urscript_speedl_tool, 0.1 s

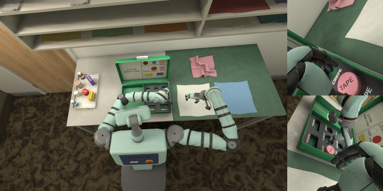R 267 1028 390, 0 100 0, -91 0 42, 48, tips 13 9 104, 18 69 106, 3 70 105. L 99 1143 487, 0 100 0, -34 0 -94, 57, tips 13 -4 104, 18 -74 105, 3 -73 105. Base. Camera 1209, -7 92 39, 100 7 0

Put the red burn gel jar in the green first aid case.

speedl(in_tool([0.000, 0.000, 0.000, 0.00, 0.00, 0.00]), a=5) # right
rq_move(102) # right
set_thumb([0.000, 0.000, 0.000]) # right
set_index([0.000, 0.000, 0.000]) # right
set_middle([0.000, 0.000, 0.000]) # right
speedl(in_tool([-0.009, 0.009, -0.046, 0.00, 0.00, 0.00]), a=5) # left
rq_move(76) # left
set_thumb([0.000, 0.000, 0.000]) # left
set_index([0.000, 0.000, 0.000]) # left
set_middle([0.000, 0.000, 0.000]) # left
set_base([0.000, 0.000, 0.00])
